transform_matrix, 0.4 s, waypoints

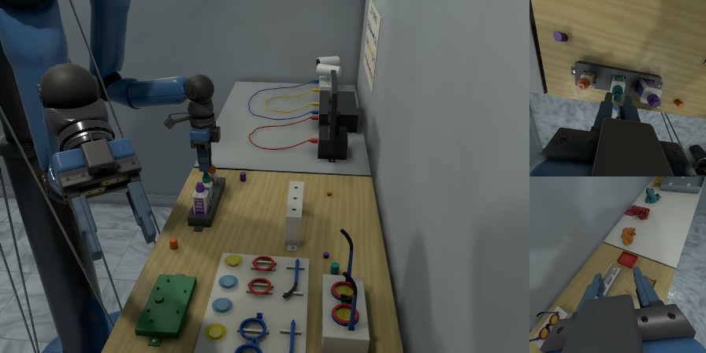R 354 -572 421, 49 -65 -58, -80 -60 0, 54. L 277 149 134, 0 0 -100, 0 -100 0, 21. Base. Camera 575 -1009 766, -10 86 -49, 99 11 0
right matrix: 0.351 -0.798 0.490 0.354 -0.462 -0.603 -0.651 -0.572 0.815 0.002 -0.580 0.421; gripper: 0.054
left matrix: 1.000 -0.004 0.003 0.277 -0.004 -1.000 0.001 0.149 0.003 -0.001 -1.000 0.134; gripper: 0.021
base: 0.000 0.000 0.000

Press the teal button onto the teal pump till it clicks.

right matrix: 0.351 -0.798 0.490 0.354 -0.462 -0.603 -0.651 -0.572 0.814 0.002 -0.580 0.421
left matrix: 1.000 -0.004 0.003 0.277 -0.004 -1.000 0.000 0.149 0.003 0.000 -1.000 0.134; gripper: 0.002
